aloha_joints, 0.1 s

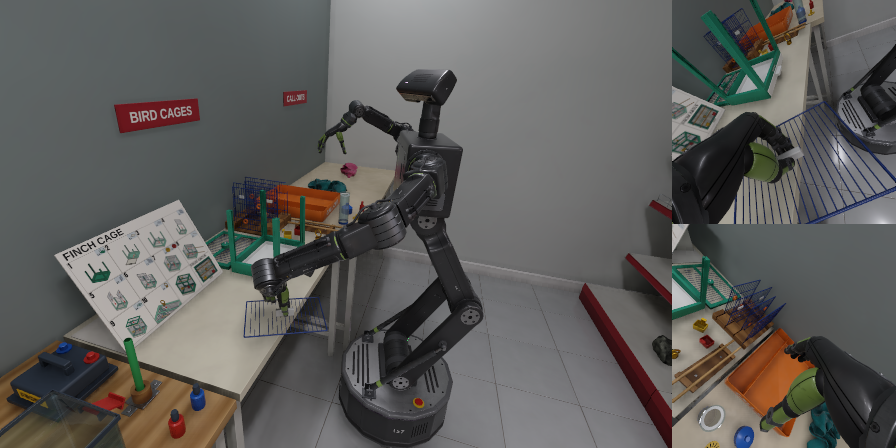R joints 108 96 -81 123 86 -81 27, 372 -412 352, -1 0 -100, 100 -1 -1, 96, tips 15 -12 123, 21 106 124, 4 106 125, -13 107 122, -28 104 102. L joints 75 64 -104 62 139 -69 -91, 432 415 62, -17 -5 -98, -28 96 0, 4, tips 15 -36 124, 23 -55 126, 6 -56 125, -10 -42 56, -22 -41 51. Torso joints 472. Base. Camera 262 1193 691, 4 -91 -41, -100 -7 5
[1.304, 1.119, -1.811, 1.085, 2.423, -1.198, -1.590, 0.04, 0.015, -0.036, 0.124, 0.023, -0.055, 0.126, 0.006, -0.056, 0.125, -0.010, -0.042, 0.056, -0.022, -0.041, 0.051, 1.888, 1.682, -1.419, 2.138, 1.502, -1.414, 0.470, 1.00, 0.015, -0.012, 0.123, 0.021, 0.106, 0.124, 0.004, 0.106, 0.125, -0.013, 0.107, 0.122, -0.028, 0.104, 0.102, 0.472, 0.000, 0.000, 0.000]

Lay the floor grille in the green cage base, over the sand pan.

[1.305, 1.118, -1.811, 1.083, 2.423, -1.199, -1.590, 0.00, 0.018, -0.064, 0.112, 0.020, -0.040, 0.120, 0.005, -0.043, 0.119, -0.010, -0.042, 0.056, -0.021, -0.041, 0.051, 1.888, 1.681, -1.419, 2.139, 1.501, -1.414, 0.471, 1.00, 0.015, -0.012, 0.123, 0.021, 0.106, 0.124, 0.004, 0.106, 0.125, -0.013, 0.107, 0.122, -0.028, 0.104, 0.102, 0.472, 0.010, -0.030, 0.111]
